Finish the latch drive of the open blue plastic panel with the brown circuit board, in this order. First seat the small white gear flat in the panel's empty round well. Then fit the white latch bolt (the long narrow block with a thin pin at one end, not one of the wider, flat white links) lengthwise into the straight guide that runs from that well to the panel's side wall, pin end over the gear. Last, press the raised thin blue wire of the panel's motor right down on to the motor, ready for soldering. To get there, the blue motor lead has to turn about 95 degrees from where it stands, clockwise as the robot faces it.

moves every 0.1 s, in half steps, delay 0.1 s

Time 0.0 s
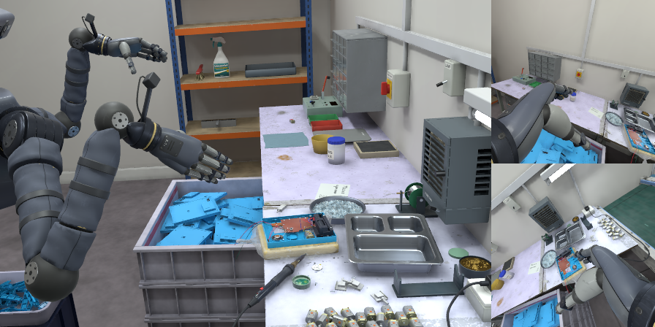C519 R472583512530549582583529452096t515488623i521606624m504606625r487607622l472604602e402619453 L421548638564561454428528437096t515512623i521394624m504394625r487393622l472396602e340598662

hold
Rm500498500
Ri498500500m500481499r500489501l500498501
Ri496500500m500456485r500458494l502476507
Ri495500500m502445462r502437467l506446496
Rm502460457r503451448l507440468
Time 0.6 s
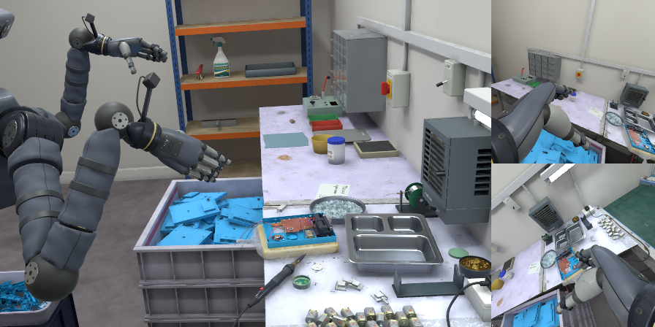C519 R472583512530549582583529452085t515488623i518605624m504571617r487575620l473588608e402619453 L421548638564561454428528437096t515512623i521394624m504394625r487393622l472396602e340598662

Ri498500500m502484470l505463455
Rl501490466
Rm500499494l500500486
Rm500500495r500500495l500501494
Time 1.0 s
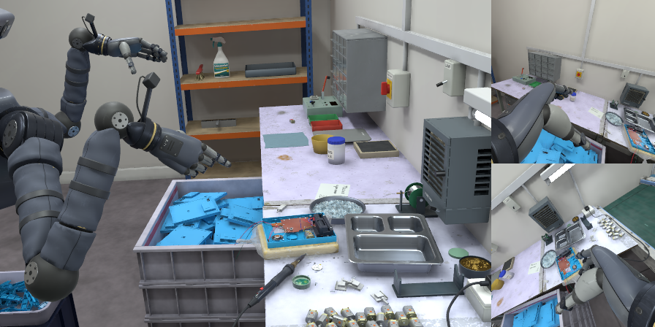C519 R472583511530549582583529452072t515488623i515605624m506544578r490540571l478538564e402619453 L421548638564561454428528437096t515512623i521394624m504394625r487393622l472396602e340598662

Rm500500497
R502496500499498498500
R504490501500496494500
R506484501499496489500e514508512
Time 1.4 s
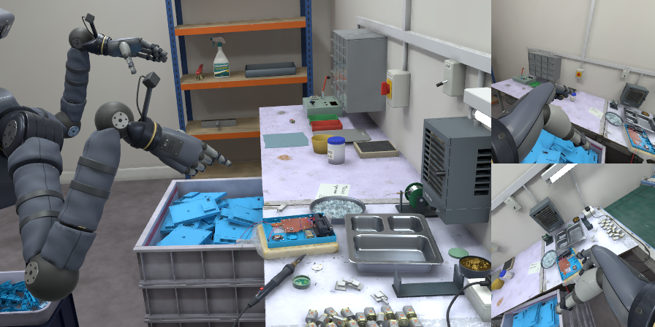C519 R472582512530549582584528453072t515488623i515606624m506544575r490540566l479539560e402619453 L421548638564561454428528437096t515512623i521394624m504394625r487393622l472396602e340598662

R506478501497494487500e520510518
R510470502496492483500e524510519
R510464502495490478500e526510521
R510456501492490473500e531512524
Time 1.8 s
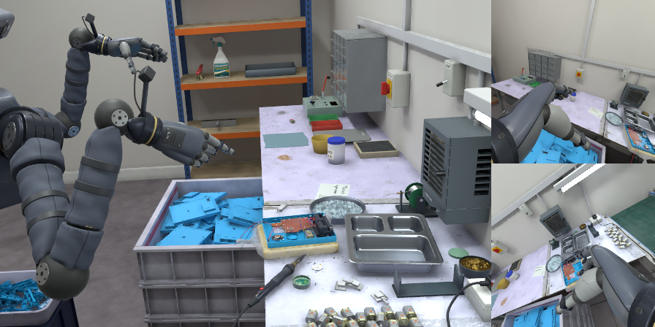C519 R474577512531548582589517457072t515488623i515606624m506544575r490540566l479539560e406620456 L421548638564561454428528437096t515512623i521394624m504394625r487393622l472396602e340598662

R513450499491490469500e536510530
R513444497492490465500e539508533
R512440495491490463500e543506536
R509434490488492460500e548504539
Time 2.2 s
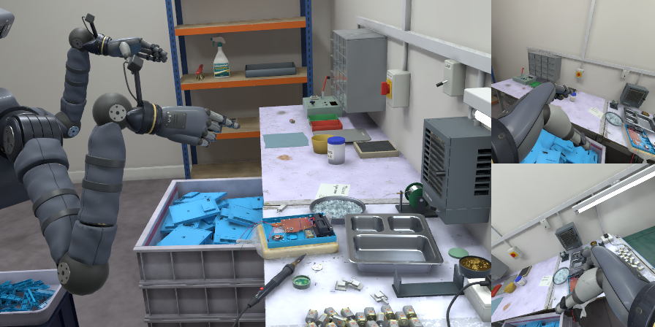C519 R477566512536545582593493464072t515488623i515606624m506544575r490540566l479539560e414622462 L421548638564561454428528437096t515512623i521394624m504394625r487393622l472396602e340598662

R508430485487494455500e551500544
R507428479485498455500e551496544
R510434468483504454500e550496548
R519454449478512457500e545500557
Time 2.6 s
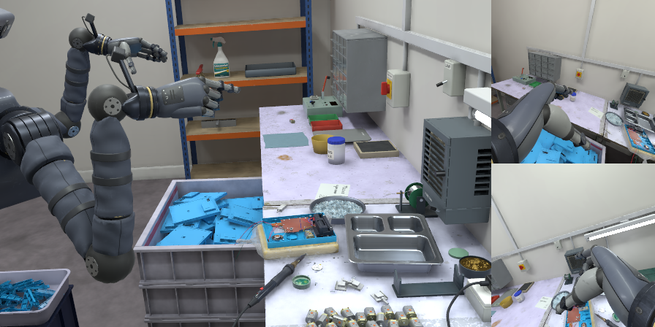C519 R479550508547541578586459470072t515488623i515606624m506544575r490540566l479539560e424622471 L421548638564561454428528437096t515512623i521394624m504394625r487393622l472396602e340598662

R531486434475522467500e540510568
R540516425472528479500e537512575
R545542429469530490500e531514580
R545558435468528498500e530508586
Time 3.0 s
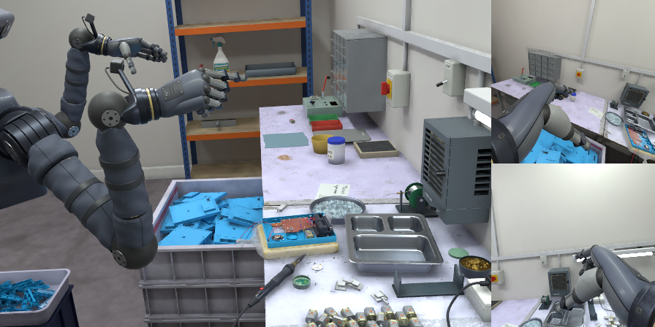C519 R487549492567543561570436468072t515488623i515606624m506544575r490540566l479539560e434623485 L421548638564561454428528437096t515512623i521394624m504394625r487393622l472396602e340598662

R544568447466524506500e529502590
R543572461465520510500e529494590
R539572477465514514500e527486589
R535572492467506516500e527478587
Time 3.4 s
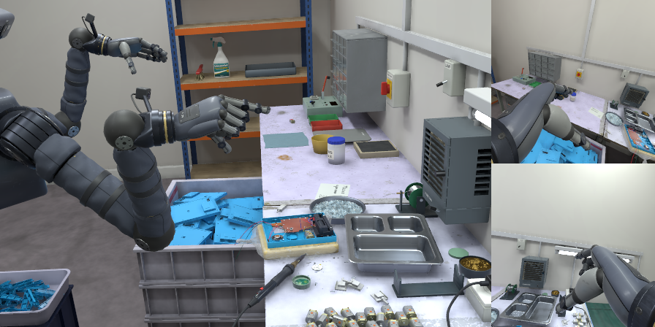C519 R496564481573557537568431473072t515488623i515606624m506544575r490540566l479539560e440623503 L421548638564561454428528437096t515512623i521394624m504394625r487393622l472396602e340598662

R530568504466500518500e525472587
R527566515466494518500e520466584
R523564524468490519500e517462581
R519566530474486520500e513460580
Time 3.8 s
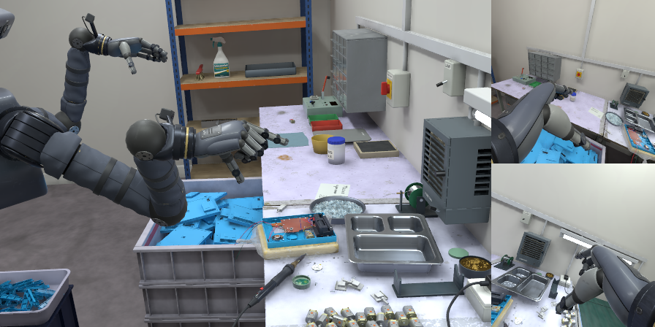C519 R503579482564573522576436490072t515488623i515606624m506544575r490540566l479539560e445617522 L421548638564561454428528437096t515512623i521394624m504394625r487393622l472396602e340598662

R513564536476484521500e508458574
R510562544479482519500e503458571
R506558549483478518500e502458566
R503550552485476517500e500460558
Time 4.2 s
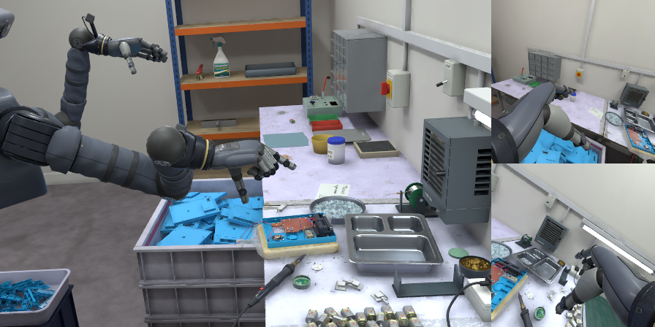C519 R505594490550585517585448510072t515488623i515606624m506544575r490540566l479539560e447608539 L421548638564561454428528437096t515512623i521394624m504394625r487393622l472396602e340598662

R501542552486476515500e497460551
R500534548489478512500e495466544
R497526543491480510500e495470536
R497520536492482508500e495476530
